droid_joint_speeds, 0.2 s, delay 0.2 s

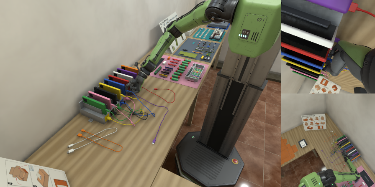R joints -35 54 85 0 -122, 383 -517 93, 99 -11 -1, -1 3 -100, 0, tips 18 37 105, 19 58 107, 6 45 62, -10 44 55. Torso joints 824. Base. Camera 978 149 789, -58 -52 -63, -66 75 -2

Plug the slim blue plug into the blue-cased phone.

[0.02, 0.00, -0.11, 0.18, 0.04, 1.00, 0.004, 0.007, -0.005, 0.003, -0.005, -0.005, 0.000, 0.000, 0.000, 0.000, 0.000, 0.000, 0.000, 0.000, 0.000, 0.00]
